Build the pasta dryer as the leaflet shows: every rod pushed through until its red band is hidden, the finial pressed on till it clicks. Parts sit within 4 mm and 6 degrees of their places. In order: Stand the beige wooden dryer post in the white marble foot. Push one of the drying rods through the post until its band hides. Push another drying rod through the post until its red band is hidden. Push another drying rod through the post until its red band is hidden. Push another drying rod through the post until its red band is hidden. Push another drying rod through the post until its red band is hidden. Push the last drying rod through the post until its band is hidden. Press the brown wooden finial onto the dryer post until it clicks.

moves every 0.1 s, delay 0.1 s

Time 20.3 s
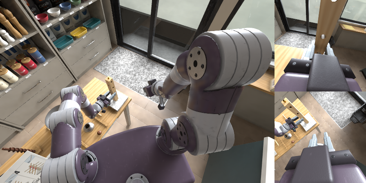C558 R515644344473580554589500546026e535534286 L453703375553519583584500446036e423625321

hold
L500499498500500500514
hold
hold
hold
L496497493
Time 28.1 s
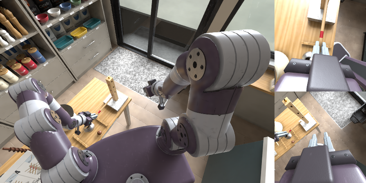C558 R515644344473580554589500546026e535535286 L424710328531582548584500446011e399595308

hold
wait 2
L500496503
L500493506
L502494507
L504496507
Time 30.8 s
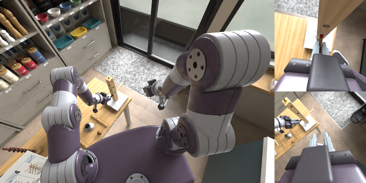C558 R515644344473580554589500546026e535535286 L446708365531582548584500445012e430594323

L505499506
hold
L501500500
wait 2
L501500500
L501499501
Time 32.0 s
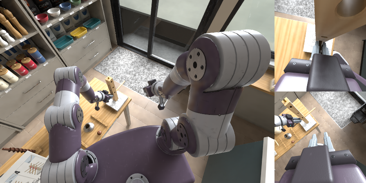C558 R515644344473580554589500546026e535535286 L448708368531582548584500446012e432594324

hold
hold
hold
L500499498
L499498497
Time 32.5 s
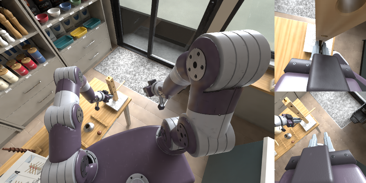C558 R515644344473580554589500546026e535535286 L448708368531582548584500446012e432594324

hold
hold
hold
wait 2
L500499499500500500515
hold
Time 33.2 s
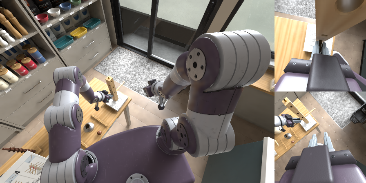C558 R515644344473580554589500546026e535535286 L448708367531582548584500446026e432594324

hold
hold
L497493494
L491482485
L482476477500496500500
L472480470500490500500
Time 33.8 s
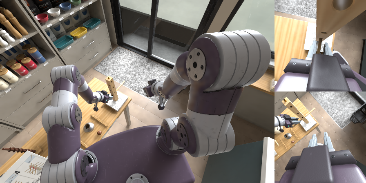C558 R515644344473580553589500546026e535535285 L446705364531582548584500446027e430590322

L466489468500485500500
L465497469500482500500
L465501470500481500500
L466503471500481500500
L466503471500481500500
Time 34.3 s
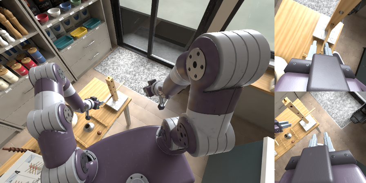C558 R515644344473580554589500546026e535535286 L428700348516582555596500472027e417584315

L466503470500481500500
Re500500499 L465503469500481500500e474506490
L465503470500481501500e474506489
L465503470500481501500e475506486
Re500500498 L466503469499480500500e475507484
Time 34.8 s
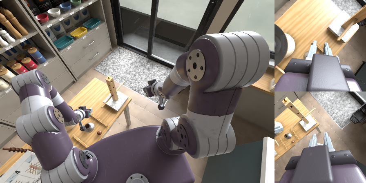C558 R515644344473580554589500546026e535535286 L410702333497582558600500506027e403588309

L466502469499480500500
L465502469500481501500
L466503468500481501500
L466503468500480501500
L466503468500480500500
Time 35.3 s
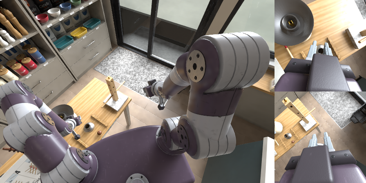C558 R515644344473580554589500546026e535535286 L392703317478582553592499539027e390590298

L466503468500481500500
L466502468500481501500
L466502468499480501500
L467506468499481500500
L468511469500481500500
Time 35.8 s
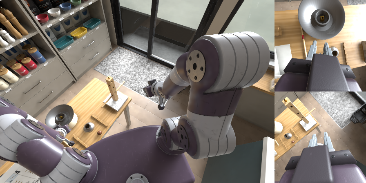C558 R515644344473580554589500546026e535535286 L376705303463582544576499565027e382592287

L472520472500483501500
L478531477499486501500
L485535485499491500500
L493532492500495500500
L499522496
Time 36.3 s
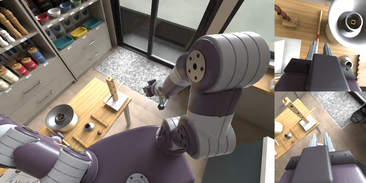C558 R515644344473580554589500546026e535535286 L363717291453582532556500583027e375604278

L501510498
hold
hold
hold
L501499500
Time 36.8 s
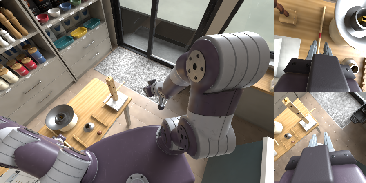C558 R515644344473580554589500546026e535535286 L362723290452582532555500584027e375610277

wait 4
L502499500
hold
hold
hold
L501513500
L501527500
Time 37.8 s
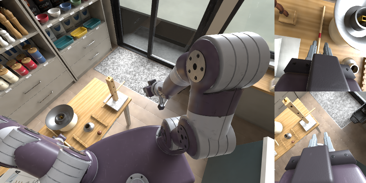C558 R515644344473580554589500546026e535535286 L362724290452582532555500584027e375612278

L502530499499499501500
L502526499
L502521499500500500500
L502515499
L502507499
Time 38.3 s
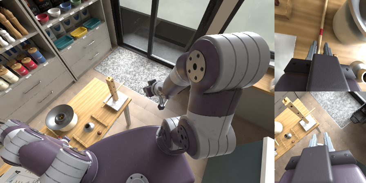C558 R515644344473580554589500546026e535535286 L362738290452582531554500584027e377624278

L501501500
hold
hold
L501499500500500500474
hold
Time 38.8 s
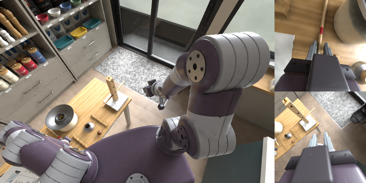C558 R515644344473580554589500546026e535535286 L362740290452582531554500584027e377626277

hold
hold
L501496499
L500482499
L499466499
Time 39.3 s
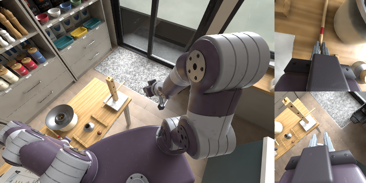C558 R515644344473580554589500546026e535535286 L362737290452582531554500584011e377623277

L499453498
L499446498
L498443498
L500443499500501500500
L507444503500506500500
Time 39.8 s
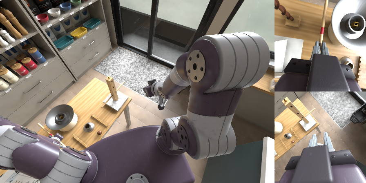C558 R515644344473580554589500546026e535535286 L362712289452582531554500584011e375601277

L515449509500513500500
L526463516500522500500
L536477522500530500500
L542488525501534500500
L543494525501534499500
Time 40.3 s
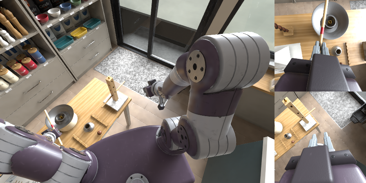C558 R515644344473580554589500546026e535535286 L374693296465582545580501560011e381579275

L543496525501534499500
L544497525500534500500
L544497524500534500500
L544496523501534499500
L544496522501534499500
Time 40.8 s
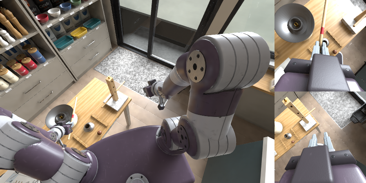C558 R515644344473580554589500546026e535535286 L396691309498582557600501503011e385577281

L544497521500534499500
L543498523500532500500
L541499524501528500500
L533502523501519499500
L522504520500509499500
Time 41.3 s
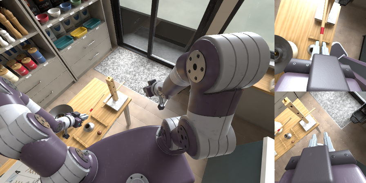C558 R515644344473580554589500546026e535535285 L419691322529582549586500449011e397575297

L512503512500503500500
Le500501507
hold
hold
hold
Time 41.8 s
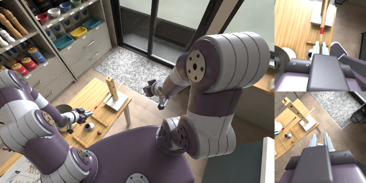C558 R515644344473580554589500546026e535535286 L422692325531582548584500446011e400576301

hold
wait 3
L505498503
L508496508
L509496509
L508498509
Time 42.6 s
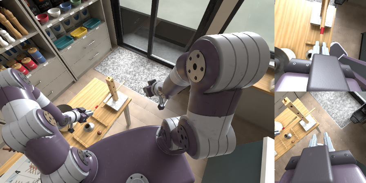C558 R515644344473580554589500546026e535535286 L424691328531582548584500446011e403575303

L507499509
L506499509
L505499506501501500500
hold
hold
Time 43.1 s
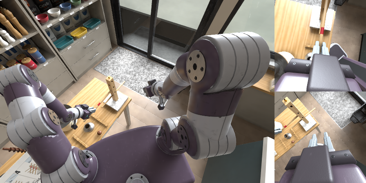C558 R515644344473580554589500546026e535535285 L427691332531582548584500446011e407575306

hold
hold
L500499499
L499499498
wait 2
L501499499
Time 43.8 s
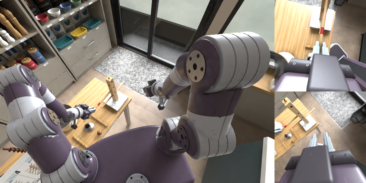C558 R515644344473580554589500546026e535535285 L426691332531582548584500446011e406575306

hold
L501499500500500499509
L504499506
L508499514500500500509
L514498522
L519497528500500500509
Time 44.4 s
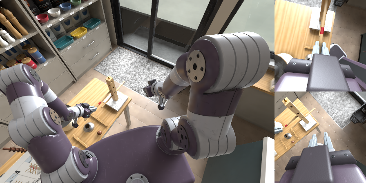C558 R515644344473580554589500546026e535535286 L429691336531582548584500446011e411575309

L521497531
L522498532501500500500
L522499532
L521499531
L520499530
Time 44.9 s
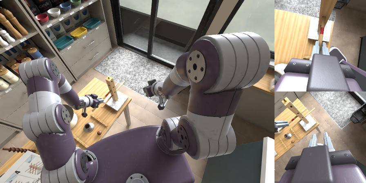C558 R515644344473580554589500546026e535535285 L438691351531582548584500446012e422576315

L519499527
L514499521
L510498514
L505498506
hold
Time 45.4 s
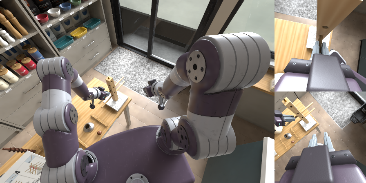C558 R515644344473580554589500546026e535535285 L447691364531582548584500446012e432577318

hold
hold
hold
L500499499500500500515
hold
hold
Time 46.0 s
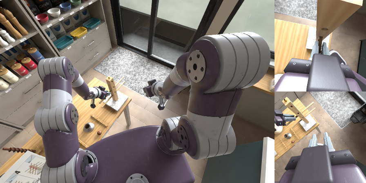C558 R515644344473580554589500546026e535535285 L447691365531582548584500446026e432577318

hold
R500500499500502500500 L497492494
R501501500500504500500 L491480486
R501502500500507500500 L484469477500497500500
R501502500500509500500 L478464470500492500500
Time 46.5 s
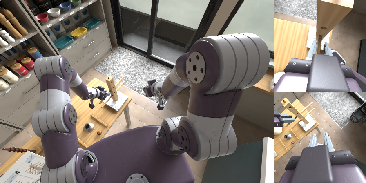C558 R515645344474580554590500543026e535536285 L445687362531582549584500446026e430574316

R502503500501511500500 L474462467501488500500
R502504500500512500500 L472463466501484499500
R502503501500512499500 L472464466500482499500
R503504501500512499500 L471464466500482500500
R503504500500511500500e490498515 L471463467501482500500e501467454
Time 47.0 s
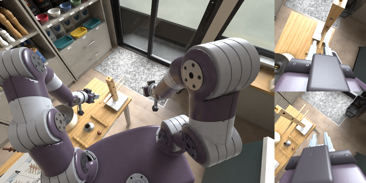C558 R515647345487580558597500523026e532538286 L430666344518581556595500470026e425550296

R503503500500510500500 L471463466501481500500e505470449
R503503500501509500500 L474467469500483500500e509475451
R502502500501507500500 L479474475500487500500
R501501500500504500500 L487483483500491500500
R501500500500502500500 L494492492
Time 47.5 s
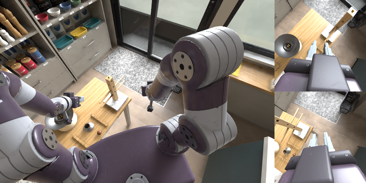C558 R517648346496580560600500507026e529537291 L417648329501580561600500498026e429537275

hold
hold
hold
hold
hold
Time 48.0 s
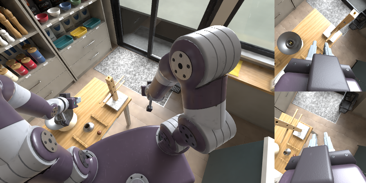C558 R517648346496580560600500506026e529537291 L416648328500580560600500500026e429537274

B499503501
B498507503
B496512506
B494518509
B492524512
B491528514
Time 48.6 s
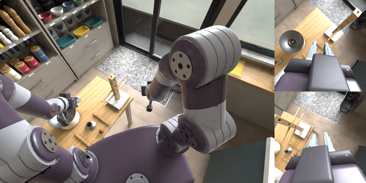C558 R516648346496580560600500506026e526537289 L416648328499580560600501500026e426537272

B489533516
B487538518
B485542521
B484546523
B483551525
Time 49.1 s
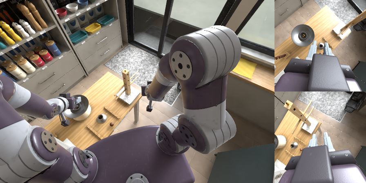C558 R517648346496580560600500506026e526537289 L416648328500580560600500500026e426537271

B482554526
B480557528
B479560530
B478563531
B477566532
